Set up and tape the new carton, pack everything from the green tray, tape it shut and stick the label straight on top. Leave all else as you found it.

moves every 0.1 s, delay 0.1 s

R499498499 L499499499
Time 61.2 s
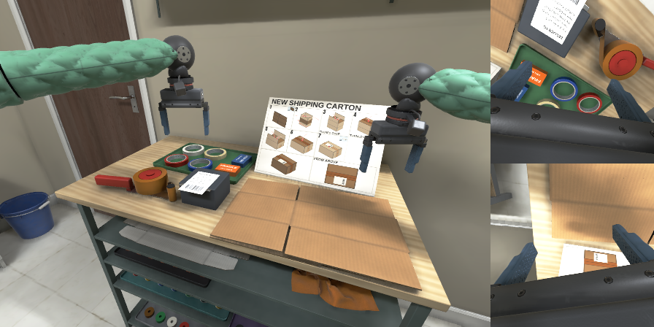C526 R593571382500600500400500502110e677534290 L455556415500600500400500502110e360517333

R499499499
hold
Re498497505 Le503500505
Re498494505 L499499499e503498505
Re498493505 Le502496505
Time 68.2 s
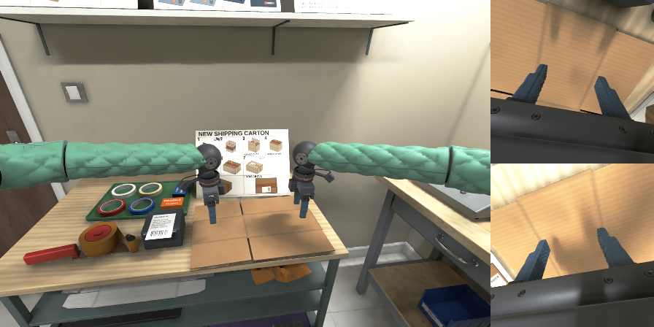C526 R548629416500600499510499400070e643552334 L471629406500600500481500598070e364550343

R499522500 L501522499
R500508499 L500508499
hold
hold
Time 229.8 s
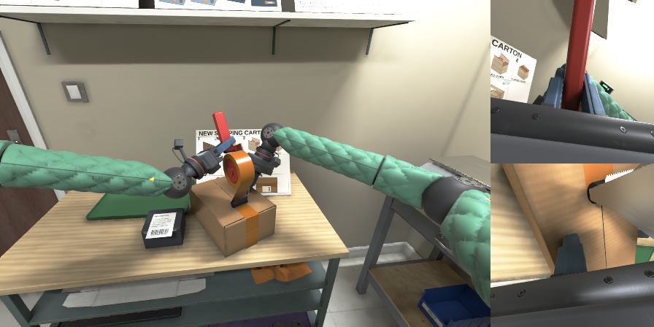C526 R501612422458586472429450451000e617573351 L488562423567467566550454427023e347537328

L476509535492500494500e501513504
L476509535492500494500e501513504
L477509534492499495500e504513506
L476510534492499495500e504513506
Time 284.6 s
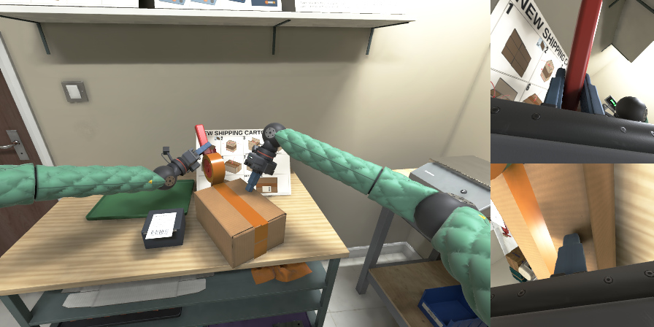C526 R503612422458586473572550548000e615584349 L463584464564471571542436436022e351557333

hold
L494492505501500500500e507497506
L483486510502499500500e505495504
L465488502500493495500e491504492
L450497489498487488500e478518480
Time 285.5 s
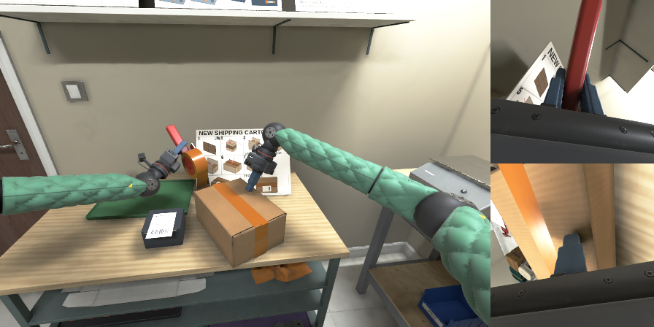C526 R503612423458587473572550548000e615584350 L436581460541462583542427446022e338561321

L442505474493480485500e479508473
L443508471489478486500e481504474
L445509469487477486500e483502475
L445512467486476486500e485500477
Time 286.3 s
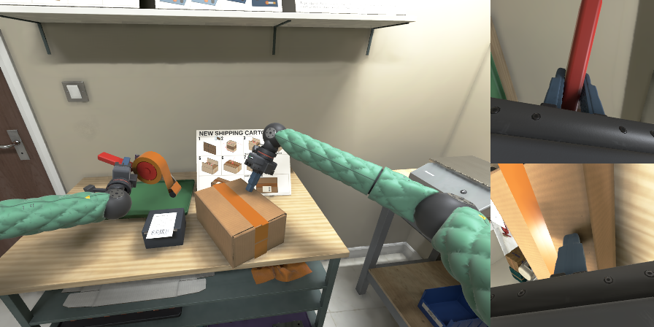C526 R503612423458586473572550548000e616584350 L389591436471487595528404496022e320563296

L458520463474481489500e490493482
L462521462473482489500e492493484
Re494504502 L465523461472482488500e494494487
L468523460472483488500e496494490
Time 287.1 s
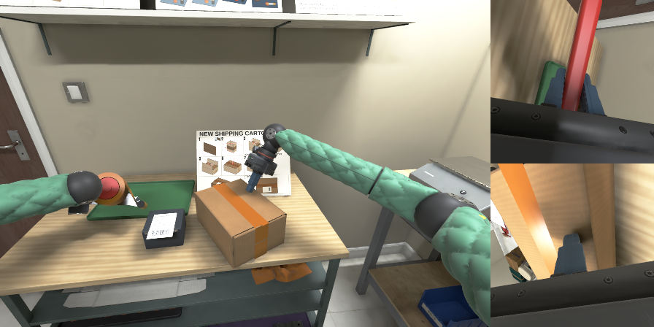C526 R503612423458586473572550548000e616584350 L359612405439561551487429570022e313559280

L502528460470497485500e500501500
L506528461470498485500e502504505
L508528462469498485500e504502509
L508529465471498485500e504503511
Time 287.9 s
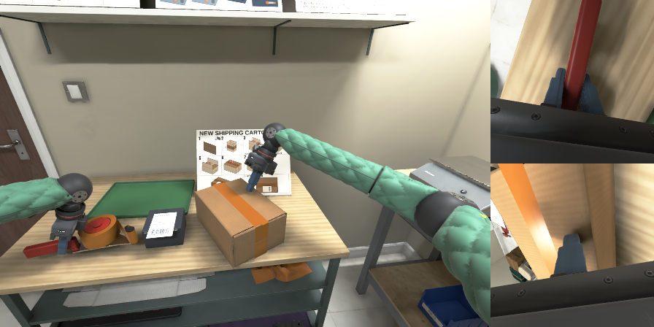C526 R503612423458586473572550548000e616583350 L360638377464592488470501595022e313560280

L502506500
hold
L500498500501500499500
hold
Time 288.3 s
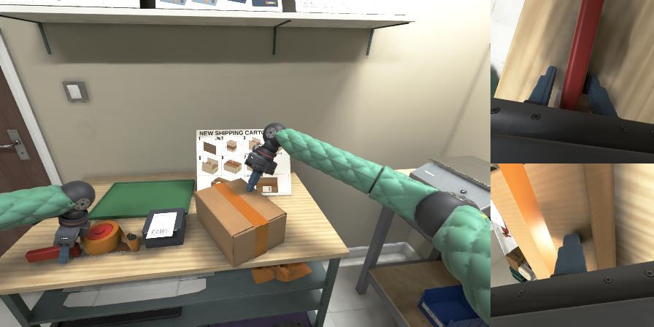C526 R503612423458586473572550548000e616583350 L361642377464592488470501595046e313561280

hold
L501499499
hold
hold
R500499499 L508481502
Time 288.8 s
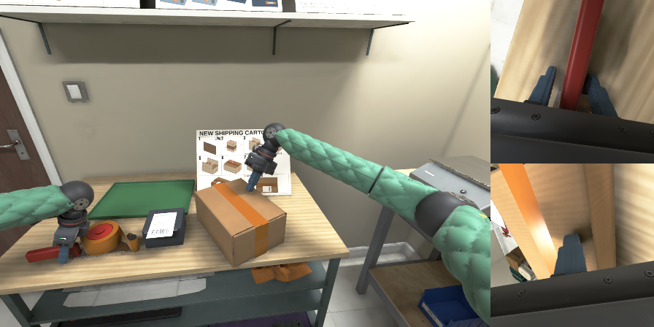C526 R503612423458586473572550548000e616583350 L361642377464593489470500595046e313562280

R500492498 L514464504
R500486497 L517456504e506488513
R497482495501502500532 L514459502500500500540
R485483486504513499500 L506468499500500500540
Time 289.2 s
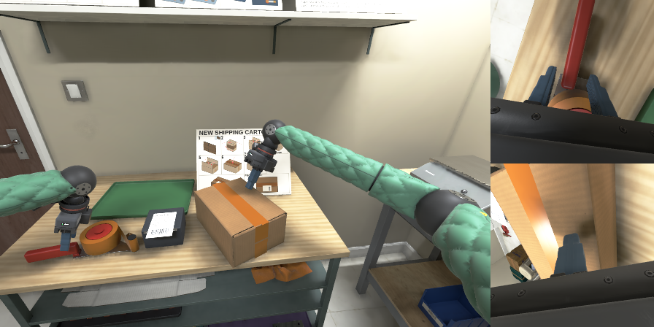C526 R503608422458587473573550547000e616582350 L366629379464593489470500595046e314558281

R471488477507525497500 L498478497500500500540
R462492470509533495500 L493485496500499500537
R459494468509536496500 L491488496
R460496468509536500500 L490490496
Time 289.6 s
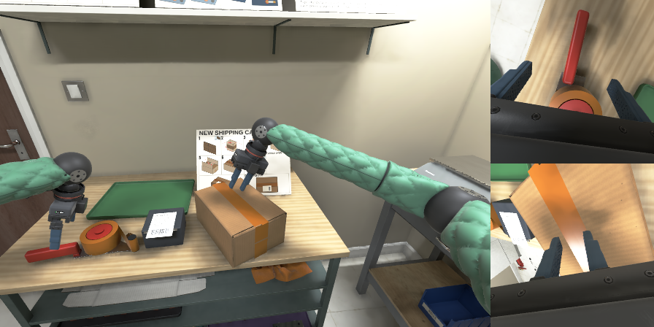C526 R490604413458591497588542522032e619579349 L364620378465593489470500595110e313556280

R461496469509535503500e491494505 L490490496
R462498470509535505500 L491490496
R463499471510534506500 L491490495
R462502470510534509500 L491490495
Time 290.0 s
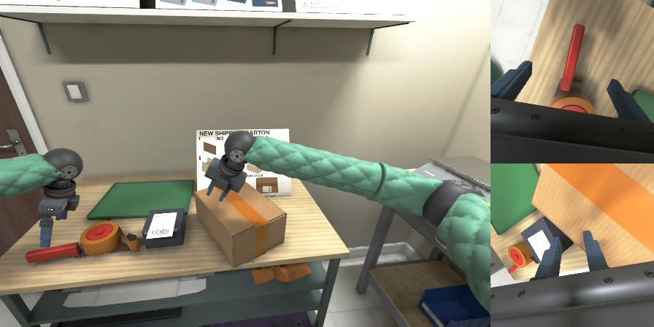C526 R473604401461587531587545482032e616576351 L360617377465593488470500595110e312556277

R461502469511534512500 L490489496
R462504470512533514500 L491489496
R461505469513533515500 L491489495
R462506470514531518500 L491490495
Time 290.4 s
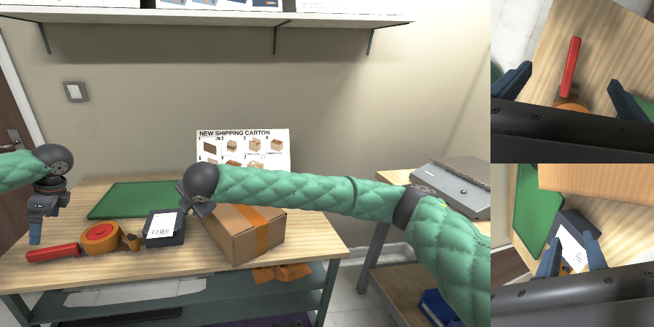C526 R457606389470573561562564454032e601581356 L356613376465593488470500595110e311556273

R461507469515528521500 L491490496
R462508469516527522500 L491489496
R464507469516526521500 L492489496
R475505476511518515500 L494492496
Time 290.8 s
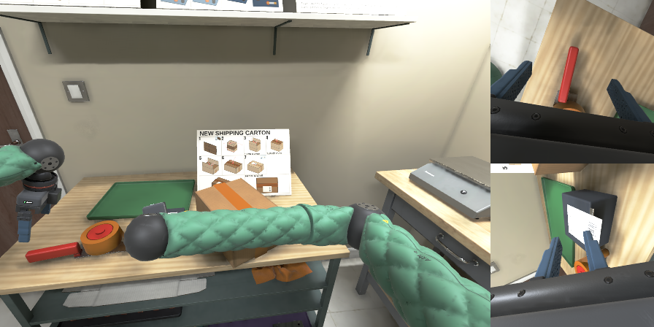C526 R441609376482550584520586453032e576597358 L352610374465593488470500595110e310556270

R490501489505508507500
hold
hold
hold
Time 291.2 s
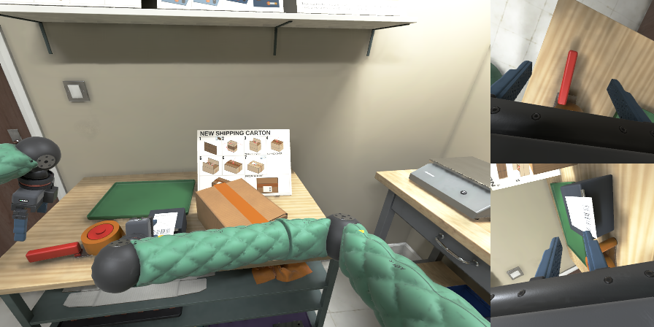C526 R437610372488543590506591458032e563604357 L351609374465593488470500595110e310556269

hold
R499498499
R499499500 L500498499
L500498499
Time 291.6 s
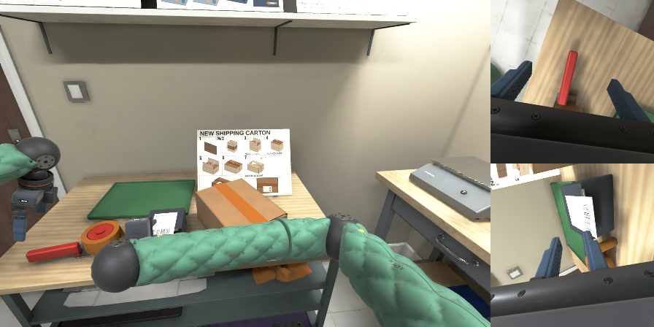C526 R436610372488543590506590458032e563604357 L351609374465593488470500595110e310556269

R501499499
hold
hold
R501511504
R500524510
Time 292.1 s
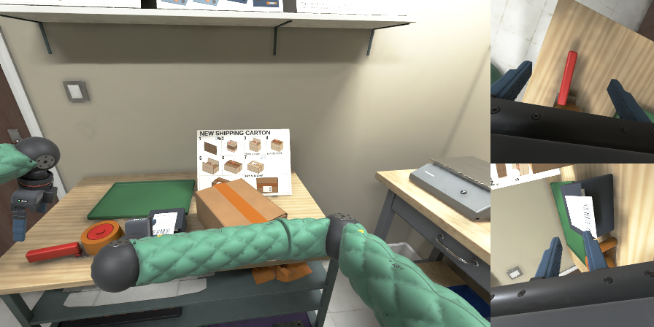C526 R436611372487543590506590458032e562604357 L351609374465593488470500595110e310556269

R500527514
R499522516
R499516518
R499510519e500500500
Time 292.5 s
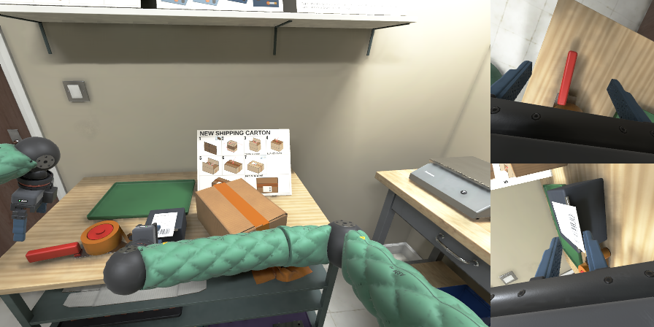C526 R435621379488543590506590458032e564608355 L351609374465593488470500595110e310556269

R499505512
hold
R501499499
R502498499500500500468
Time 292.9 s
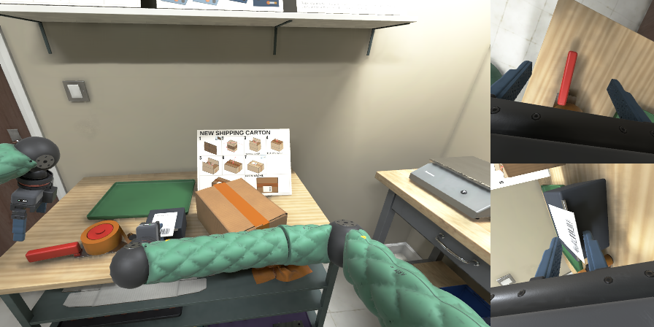C526 R435624383488543590506590458032e565608355 L351609374465593488470500595110e310556268

hold
R501498499
hold
hold
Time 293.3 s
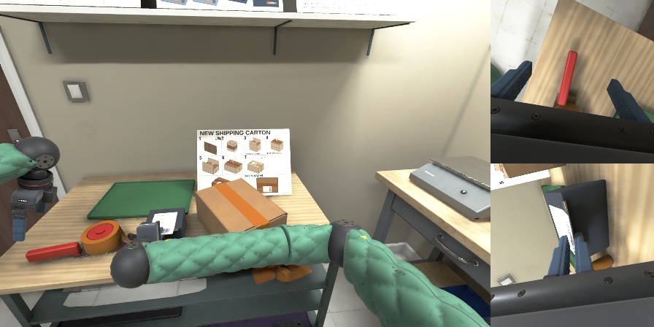C526 R435623383488543590506590458003e565608355 L350609374465593488470500595110e310556269

hold
hold
hold
R501496494
R502488490
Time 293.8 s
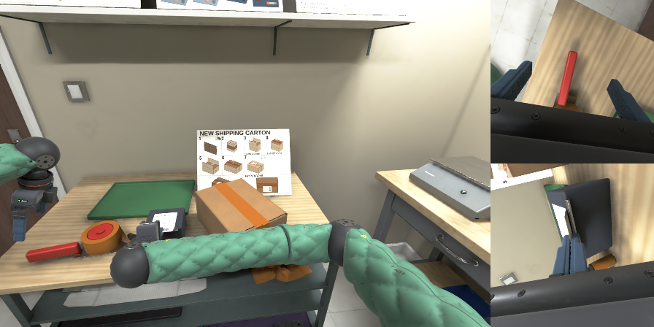C526 R435623384487541590506591459000e565607356 L350609374465593488470500595110e310556269

R503477485
R503469484
R504467486
R507467489
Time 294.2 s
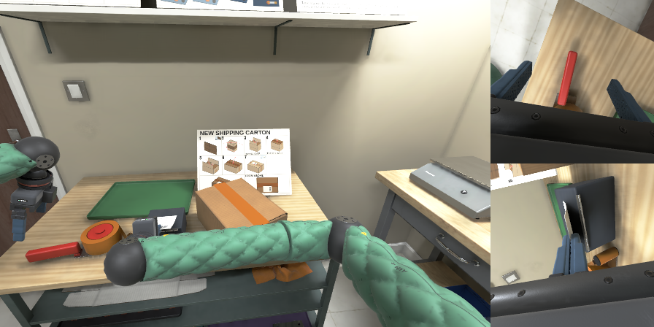C526 R435615379487542590506591458000e565605356 L351608374465593488470500595110e310556268

R516468499497498499500e512483505
R527472509494496497500
R538474519492495496500
R544476525491493496500
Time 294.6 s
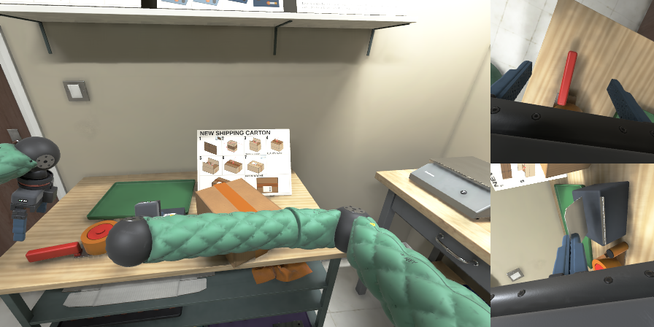C526 R442603378486547587509588454000e571598358 L351609374465593488470500595110e311556269

R547477528490492496500
R548478529490492497500
R546479529490492497500
R546481529490492496500
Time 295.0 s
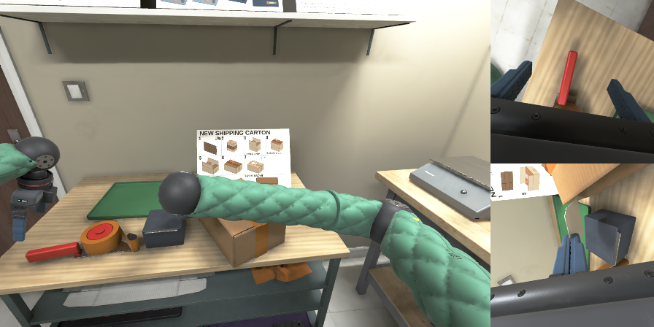C526 R460594390480559578520580444000e592592356 L350608374465593488470500595110e310556268

R547483529490492496500
R547485529490491497500
R549485531490491497500
R549486531490490497500
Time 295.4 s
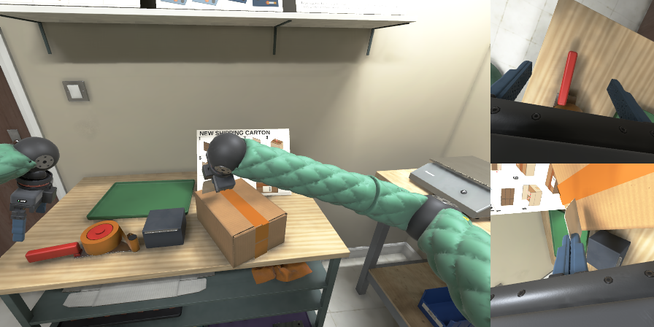C526 R479587402475571565531570436000e612586351 L350609374465593488470500595110e310556268

R548488530490490497500
R545489528491491498500
R530492519494495499500
R511496506e501496500
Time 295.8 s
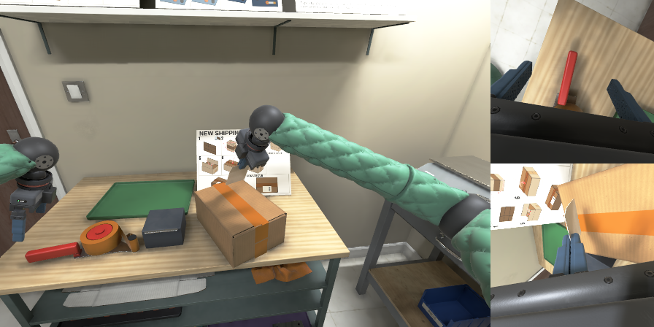C526 R499582416469581550543559432000e626581345 L350609374465593488470500595110e309556268

hold
hold
hold
hold
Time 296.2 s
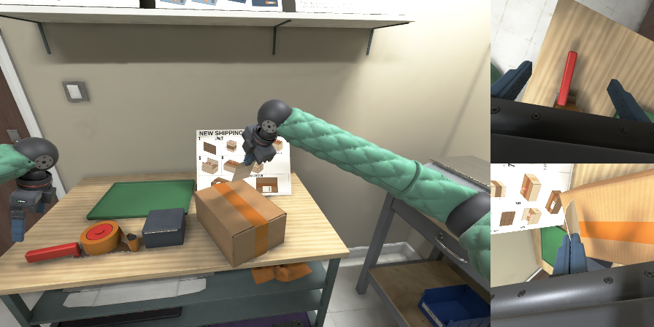C526 R501581417469582548544557431000e628579345 L350609374465593488470500595110e309556268

R502500498
R502500498
hold
R501498499
